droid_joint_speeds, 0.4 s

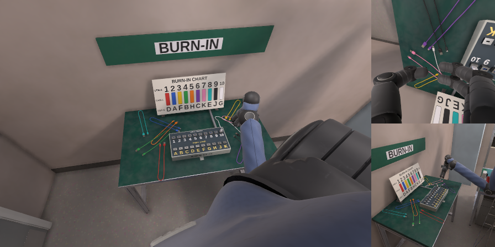R joints -6 12 39 116 15 -102 -120, 464 -728 159, 13 -30 -95, 36 90 -24, 20, tips 0 -22 159, 15 20 160, -15 21 160. Torso joints 941. Base. Head -35 50. Camera 116 -51 952, 53 -36 -77, -57 -82 0

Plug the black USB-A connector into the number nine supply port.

[0.42, -0.12, 0.42, -0.64, -0.41, -0.29, -1.22, 0.87, 0.000, 0.000, 0.000, 0.000, 0.000, 0.000, 0.000, 0.000, 0.000, -0.001, 0.000, 0.000, 0.000, 0.00, 0.00]
